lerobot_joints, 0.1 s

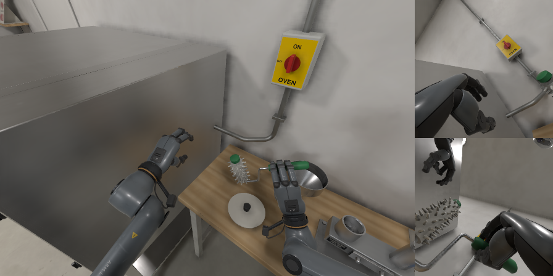R joints 21 58 -67 118 74 70 -69, 535 -118 246, 98 15 11, -15 32 94, 19, tips 17 25 124, 25 60 125, 6 60 125, -14 61 121. L joints -18 21 -17 136 -15 -23 31, 524 175 283, 79 -21 -57, -57 9 -82, 47, tips 17 -15 123, 26 -79 124, 6 -79 125, -13 -41 66. Torso joints 705. Base. Camera 134 18 670, 75 16 -64, 21 -98 0
{"right_j1.pos": 21.0, "right_j2.pos": 58.2, "right_j3.pos": -66.9, "right_j4.pos": 118.5, "right_j5.pos": 74.5, "right_j6.pos": 70.1, "right_j7.pos": -68.8, "right_grip.pos": 20, "right_thumb_x.pos": 17.0, "right_thumb_y.pos": 24.6, "right_thumb_z.pos": 123.5, "right_index_x.pos": 24.7, "right_index_y.pos": 59.9, "right_index_z.pos": 124.5, "right_middle_x.pos": 5.6, "right_middle_y.pos": 60.1, "right_middle_z.pos": 124.6, "right_ring_x.pos": -13.9, "right_ring_y.pos": 61.4, "right_ring_z.pos": 120.9, "left_j1.pos": -17.8, "left_j2.pos": 20.7, "left_j3.pos": -17.4, "left_j4.pos": 135.8, "left_j5.pos": -15.2, "left_j6.pos": -22.7, "left_j7.pos": 31.3, "left_grip.pos": 49, "left_thumb_x.pos": 17.1, "left_thumb_y.pos": -15.0, "left_thumb_z.pos": 123.4, "left_index_x.pos": 26.4, "left_index_y.pos": -78.6, "left_index_z.pos": 124.2, "left_middle_x.pos": 5.6, "left_middle_y.pos": -79.1, "left_middle_z.pos": 124.8, "left_ring_x.pos": -13.1, "left_ring_y.pos": -40.6, "left_ring_z.pos": 66.2, "t1.pos": 704.8, "forward.pos": 0.0, "left.pos": 0.0, "turn_left.pos": 0.0}

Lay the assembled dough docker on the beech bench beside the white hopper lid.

{"right_j1.pos": 23.8, "right_j2.pos": 44.9, "right_j3.pos": -64.3, "right_j4.pos": 111.9, "right_j5.pos": 83.1, "right_j6.pos": 70.4, "right_j7.pos": -76.7, "right_grip.pos": 4, "right_thumb_x.pos": 22.4, "right_thumb_y.pos": 58.7, "right_thumb_z.pos": 110.5, "right_index_x.pos": 23.7, "right_index_y.pos": 43.4, "right_index_z.pos": 118.4, "right_middle_x.pos": 5.6, "right_middle_y.pos": 49.8, "right_middle_z.pos": 119.9, "right_ring_x.pos": -14.9, "right_ring_y.pos": 58.4, "right_ring_z.pos": 119.9, "left_j1.pos": -17.9, "left_j2.pos": 20.8, "left_j3.pos": -17.4, "left_j4.pos": 135.9, "left_j5.pos": -15.1, "left_j6.pos": -22.5, "left_j7.pos": 31.3, "left_grip.pos": 50, "left_thumb_x.pos": 17.2, "left_thumb_y.pos": -14.7, "left_thumb_z.pos": 123.4, "left_index_x.pos": 26.3, "left_index_y.pos": -78.8, "left_index_z.pos": 124.2, "left_middle_x.pos": 5.6, "left_middle_y.pos": -79.1, "left_middle_z.pos": 124.8, "left_ring_x.pos": -13.3, "left_ring_y.pos": -40.5, "left_ring_z.pos": 66.3, "t1.pos": 705.1, "forward.pos": 0.0, "left.pos": 0.0, "turn_left.pos": 0.0}
